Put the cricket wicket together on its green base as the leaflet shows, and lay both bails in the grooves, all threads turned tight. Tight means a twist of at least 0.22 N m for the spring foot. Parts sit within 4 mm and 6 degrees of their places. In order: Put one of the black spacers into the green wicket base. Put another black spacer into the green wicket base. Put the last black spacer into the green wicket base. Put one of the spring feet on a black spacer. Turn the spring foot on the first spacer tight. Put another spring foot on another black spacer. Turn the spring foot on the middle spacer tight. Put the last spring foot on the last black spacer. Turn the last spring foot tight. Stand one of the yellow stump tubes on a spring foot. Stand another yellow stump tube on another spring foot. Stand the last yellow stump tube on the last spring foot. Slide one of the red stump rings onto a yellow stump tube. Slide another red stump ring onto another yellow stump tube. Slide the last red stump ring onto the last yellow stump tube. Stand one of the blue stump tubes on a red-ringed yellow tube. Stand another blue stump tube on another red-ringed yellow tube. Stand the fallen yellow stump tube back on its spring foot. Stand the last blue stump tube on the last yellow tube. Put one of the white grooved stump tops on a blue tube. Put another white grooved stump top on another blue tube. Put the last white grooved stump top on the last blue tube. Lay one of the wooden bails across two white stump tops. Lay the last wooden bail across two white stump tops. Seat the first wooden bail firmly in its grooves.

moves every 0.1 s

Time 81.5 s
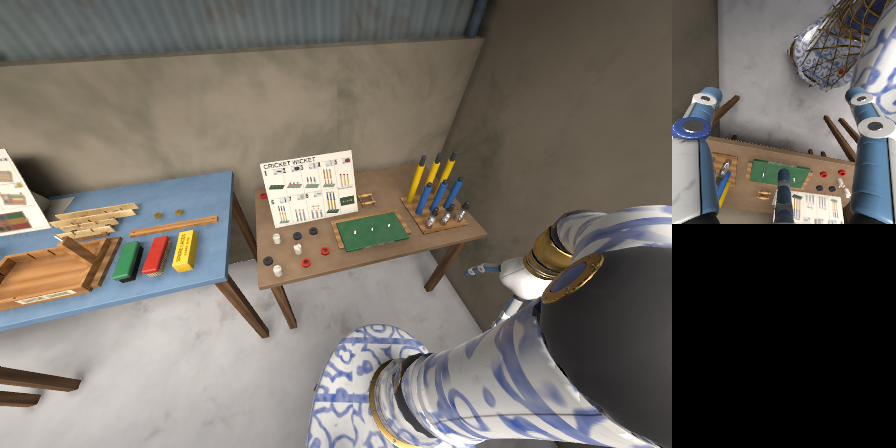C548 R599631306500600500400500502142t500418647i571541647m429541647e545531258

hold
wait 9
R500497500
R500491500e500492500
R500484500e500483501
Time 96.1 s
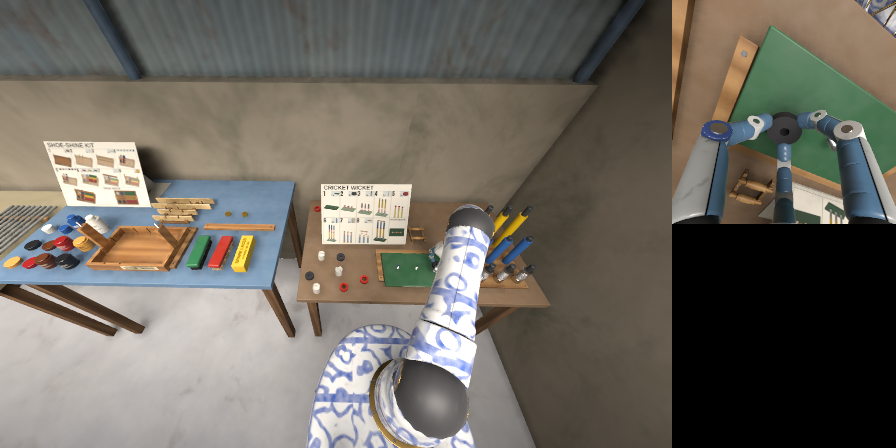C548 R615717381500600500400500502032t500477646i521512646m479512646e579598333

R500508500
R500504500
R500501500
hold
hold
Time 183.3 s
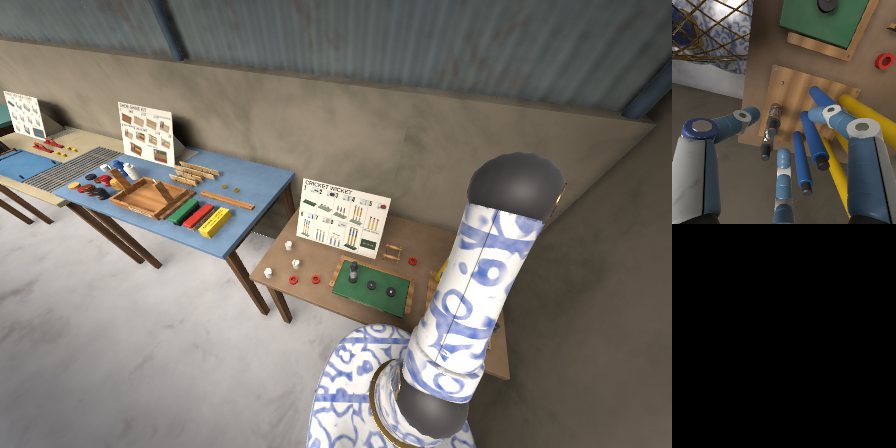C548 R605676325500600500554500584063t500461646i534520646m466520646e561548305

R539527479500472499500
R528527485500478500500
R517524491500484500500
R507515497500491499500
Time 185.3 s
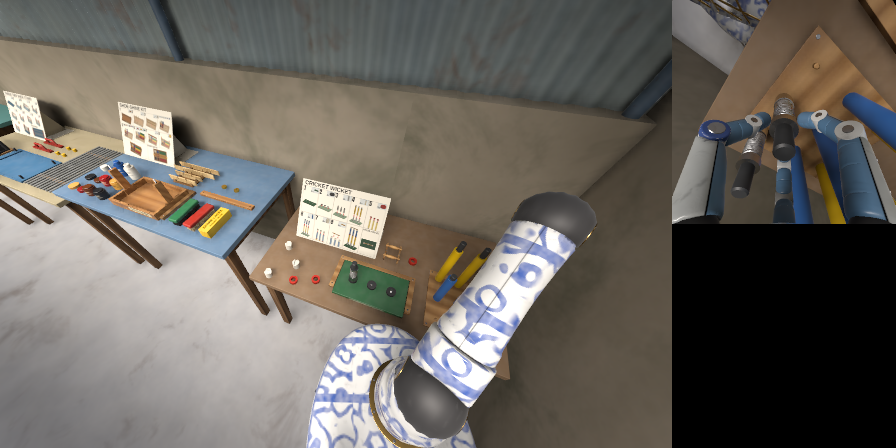C548 R618705318500600500521500598035t500475646i522513646m477513646e588566310

Rt500504500i497498500m503498500
Rt500499500i496498500m503498500
Ri501500500m503498500
Rt500498500m504498500
Rt500509497i490494495m509495496
Rt500516494i481489490m517490490
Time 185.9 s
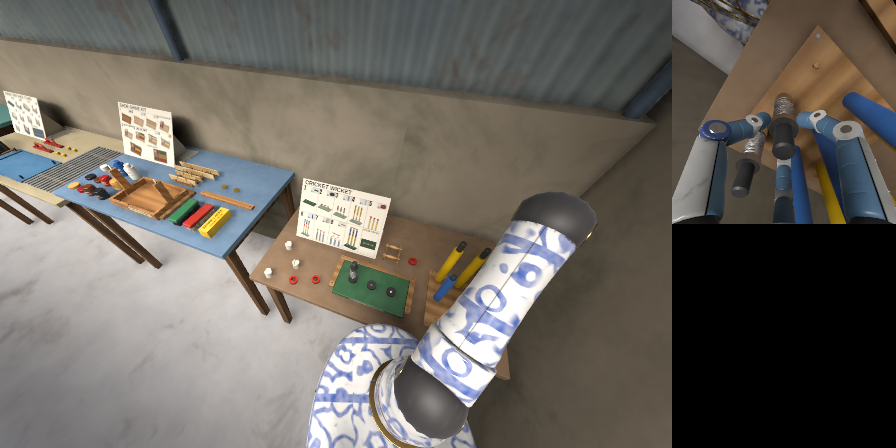C548 R618705318500600500521500598031t500475646i521512646m482511646e588566310

Ri482489491m516491491
Rt500515494i480488490m518490490
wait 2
R500489500t500515493
R498479500500499500500
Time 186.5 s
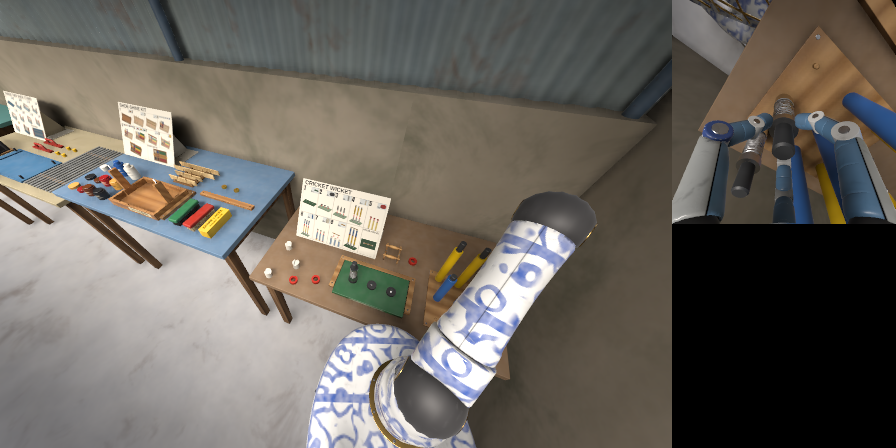C549 R618703318500600500521500598028t500477646i519511646m482510646e587565310

R491475500500495500500t500517493i479488489m519489489
R483476501500489500500
R469479504500482500500t500519491i477486486m521488487
R457483505500476500500t500520490i475485484m524486485
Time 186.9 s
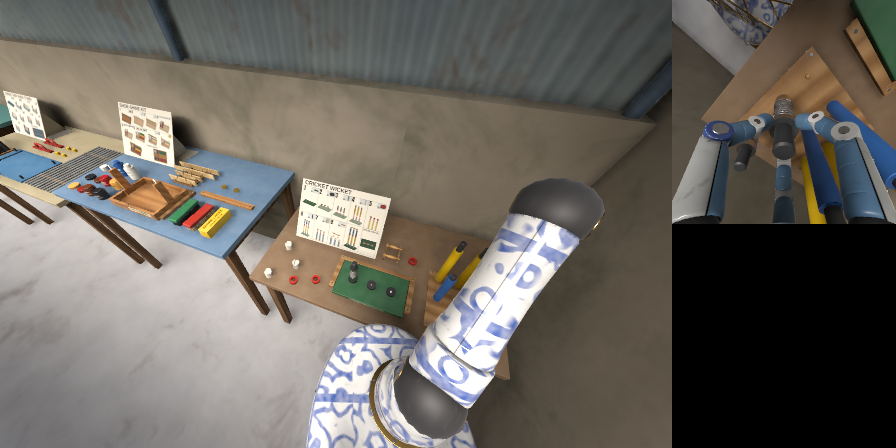C548 R611694319500600500505500600028t500477646i519512646m482510646e579556307

R450486507500471500500t500521489i473484483m525485484
R448488510500468501500
R448490513499467501500
R449492516499466500500
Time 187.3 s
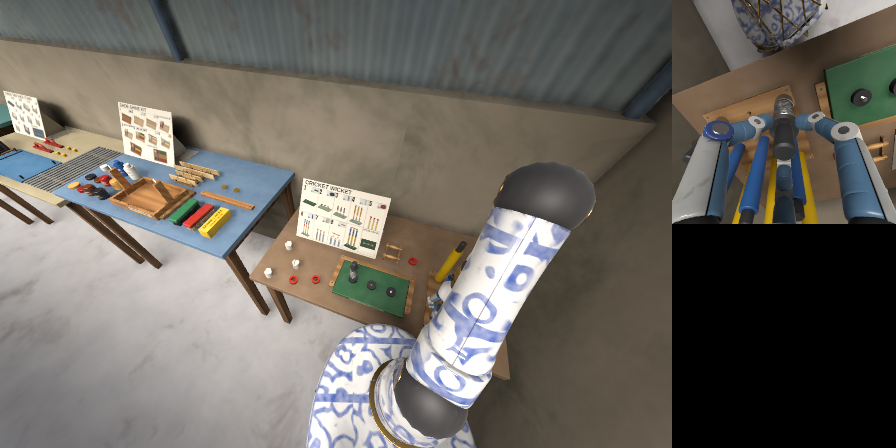C548 R589689323500600500461500592027t500478646i519512646m482510646e567549305

R449493519500465500500
R451493522500465501500e469495506
R452494526500464501500e470498508
R453495529500464501500e473501507
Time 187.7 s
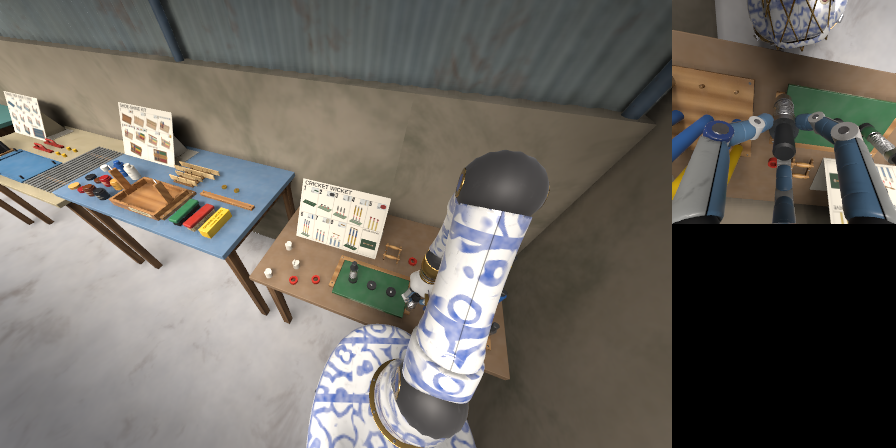C548 R568686332500600500420500560027t500478646i519512646m482510646e554547307

R456497532500464500500e476503508
R459497534500465500500
R461498537500467500500
R463499540500468501500
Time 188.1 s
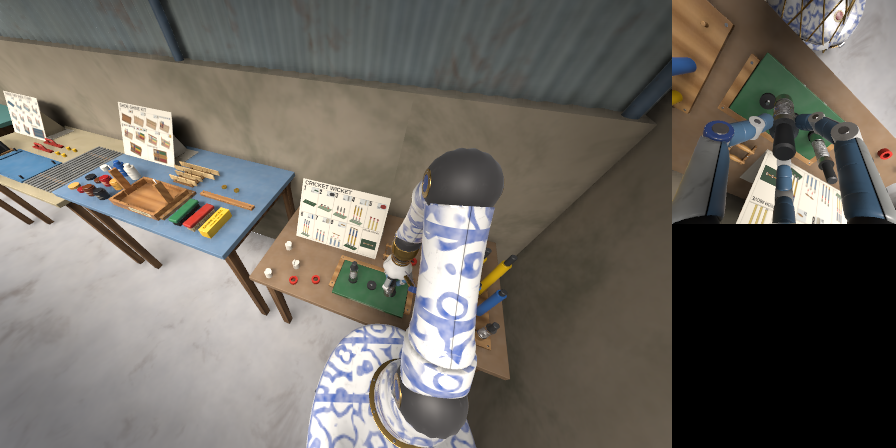C548 R551686347501600499401501513027t500478646i519512646m482510646e544549312

R466502540500471501500
R469504538501474501500
R477507529501480500500
R485509520501486500500i474483483m525486484
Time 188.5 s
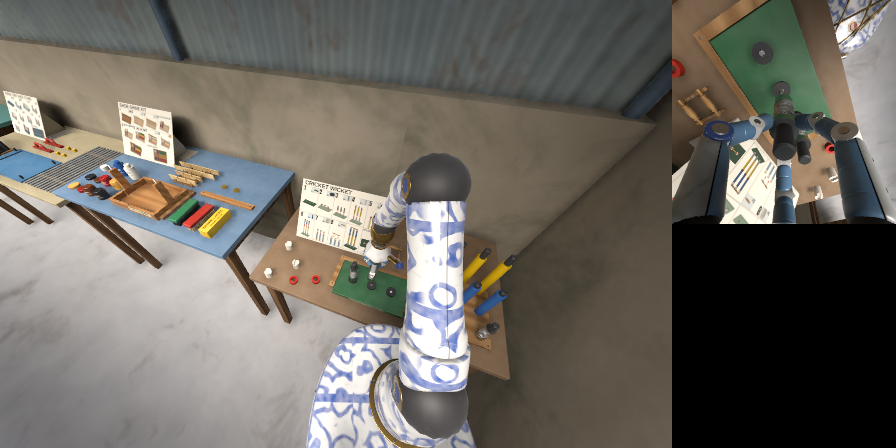C549 R538688362500600499403500475027t500478646i519512646m482510646e540556319

R493506510501493500500
hold
hold
hold
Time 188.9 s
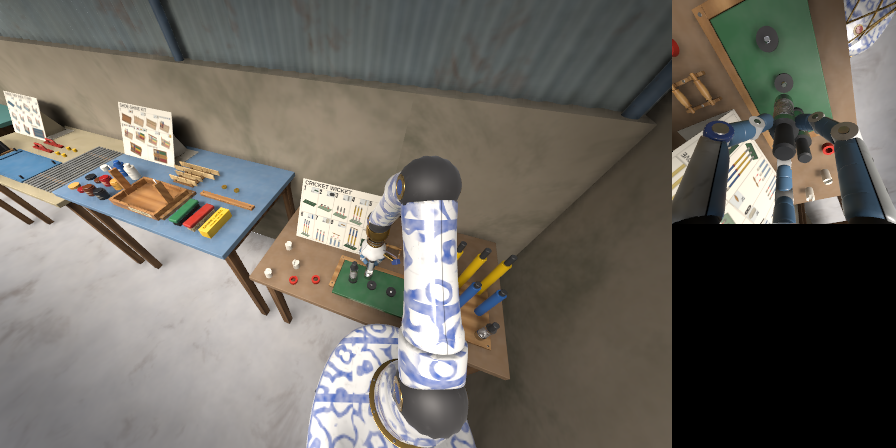C548 R536690365500600500405500469027t500478646i519512646m482510646e540558321

R500499500
hold
R504502496
R512508490
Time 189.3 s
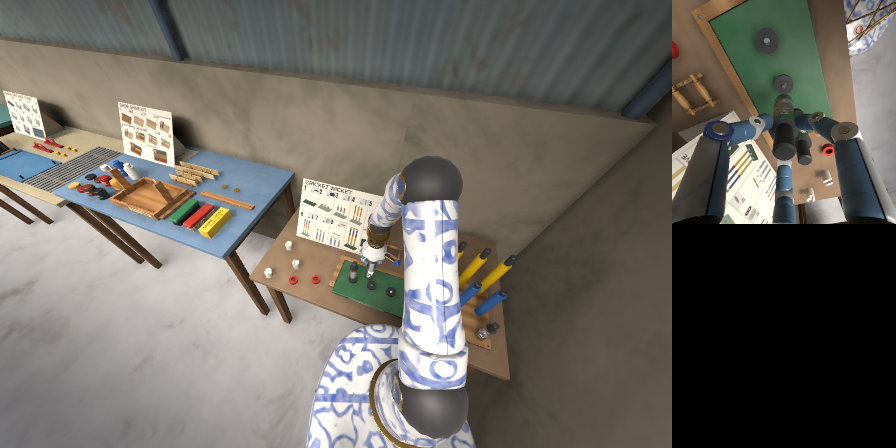C549 R537691363500600500405500469027t500478646i519512646m482510646e540558321

R513513488499500500500
R508516493498500499500
R503513498
R501507499
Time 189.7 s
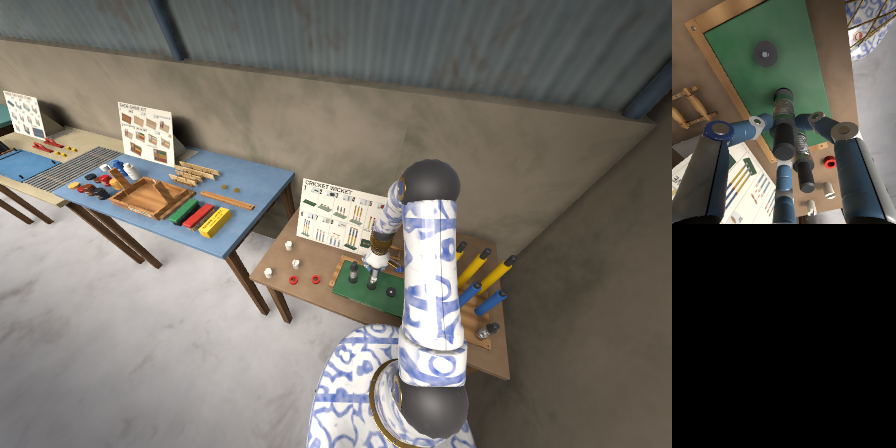C549 R540697361501600498405500469027t500478646i519512646m482510646e542561324

hold
hold
hold
R500499500
R500501500
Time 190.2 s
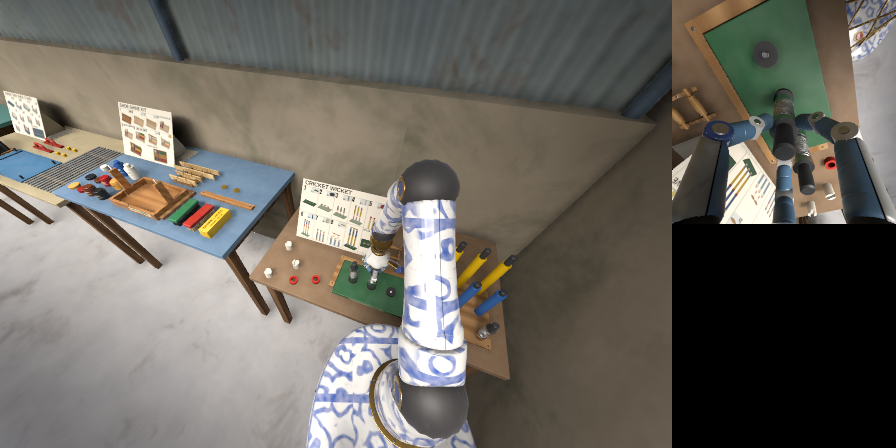C548 R540697361501600498405501469027t500478646i519512646m482510646e541561324

R500504500
R500506500
R500504500
Rt499521489m524487485
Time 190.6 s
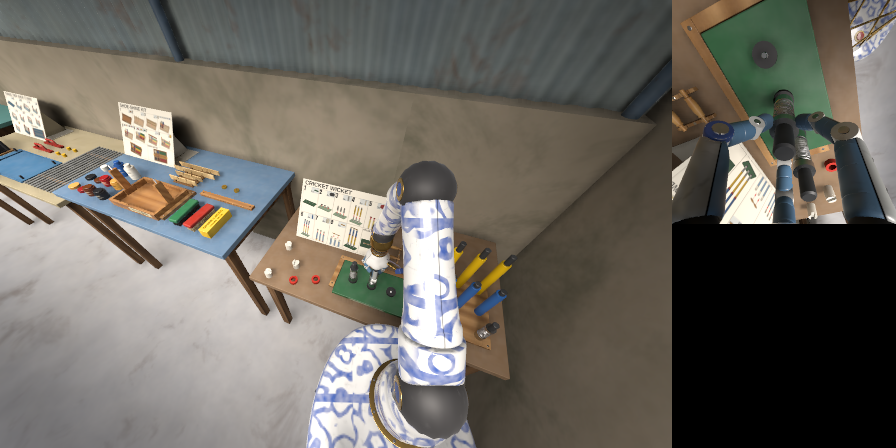C548 R540699361501600498405501469027t500478646i519512646m483511645e541563326

hold
hold
R500501500501523500500
R500501500501545500500e483502500
R499501500500556499500
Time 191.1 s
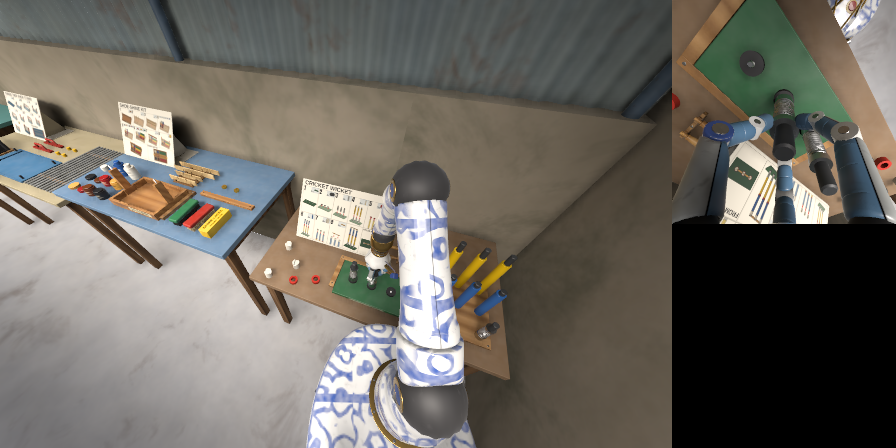C548 R540699361501600498400501510027t500478646i519511646m483511645e538562325

R499501500500556499500
R499501500501557499500
R499501500501556499500
R499501500501557499500
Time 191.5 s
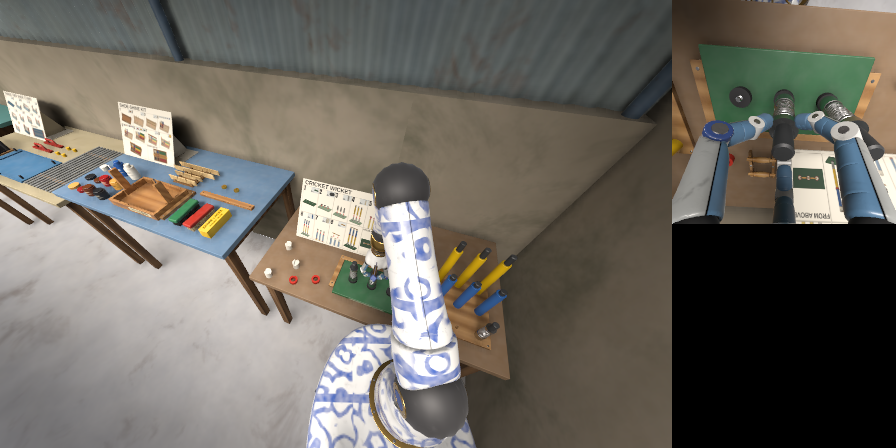C548 R541699361501600498440502580027t500477646i519511646m483510645e530563325

R499501500500557499500
R498501500500556500500
R498501501501556499500e478507500
R498500501501557499500
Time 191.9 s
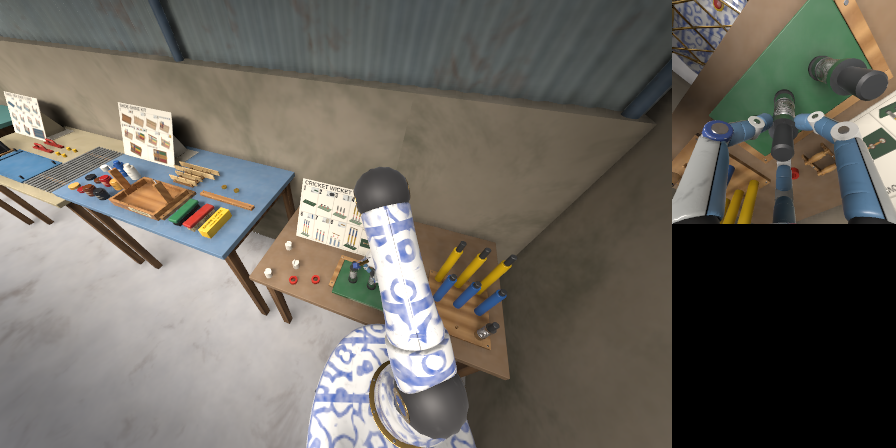C548 R541699361501600498518502598027t500477646i518511646m482510645e522565325

R498500501501557499500
R498501501501556499500e477510498
R498500501500556499500
R498500501500557500500
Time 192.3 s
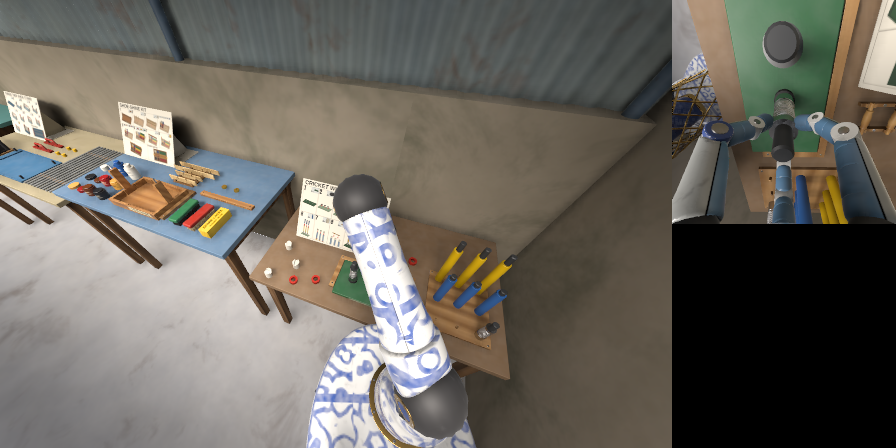C548 R541699360501600498584500554027t500478645i518512645m481510646e514568324

R498501502501557499500
R498500502501557499500e477513498
R498500502501556499500
R499500502501557499500
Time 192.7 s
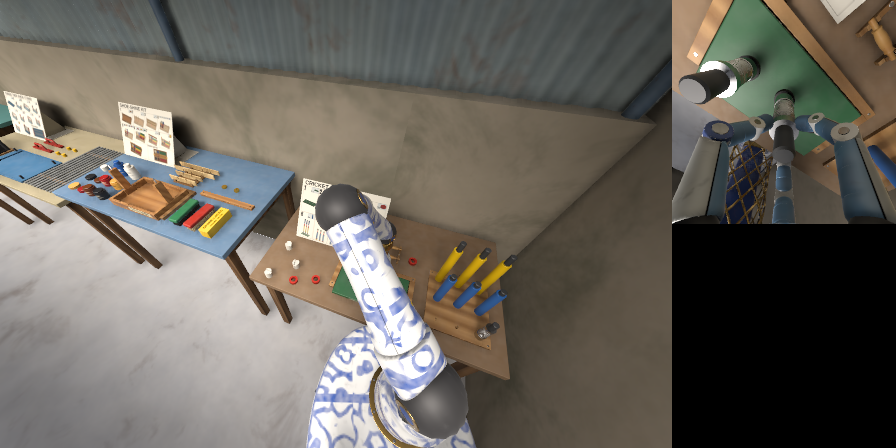C548 R541699360501600498597498475027t500479645i517513646m481511646e505573324

R499500502500557499500t499520490i476481483m526486484
R499500502500557500500
R499500502501557499500e484514498
R500500502501557499500
